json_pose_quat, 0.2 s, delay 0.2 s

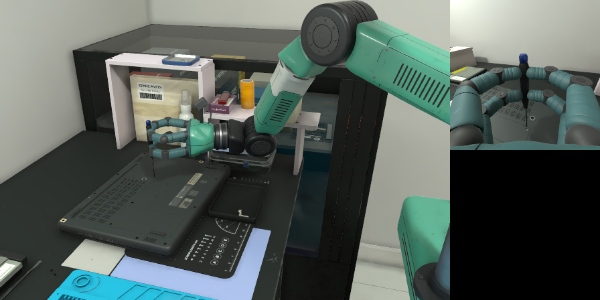R 280 698 920, -31 95 0, 95 31 -1, 5, tips 19 -11 130, 18 10 130, -18 10 130, -18 -11 130. Camera -444 314 1280, 87 24 -44, 27 -96 0
{"arm": {"position": [0.280, 0.698, 0.920], "rotation": [0.573, -0.417, -0.572, -0.413], "gripper": 0.005, "thumb": [0.019, -0.011, 0.130], "index": [0.018, 0.010, 0.130], "middle": [-0.018, 0.010, 0.130], "ring": [-0.018, -0.011, 0.130]}}

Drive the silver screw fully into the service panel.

{"arm": {"position": [0.280, 0.699, 0.908], "gripper": 0.000, "thumb": [0.019, -0.002, 0.126], "index": [0.019, -0.010, 0.115], "middle": [-0.017, -0.010, 0.114], "ring": [-0.018, 0.009, 0.115]}}
